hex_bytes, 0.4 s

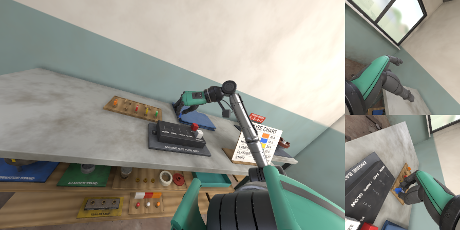R 117 204 485, -10 89 45, -98 -1 -20, 2, tips 14 38 124, 22 55 125, 6 56 125, -10 42 56, -22 41 51. L -364 93 46, -30 2 96, 94 20 29, 96, tips 15 12 123, 24 -105 124, 6 -106 125, -10 -40 66, -21 -39 60. Base. Head -59 14. Camera 1094, 16 42 89, 94 -35 0

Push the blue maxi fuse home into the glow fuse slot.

9D95688777E28037F0FFF800800800800800800800800800800800800800800800800800800800800800000800800800800800800800800800800800800800800800800800800800800
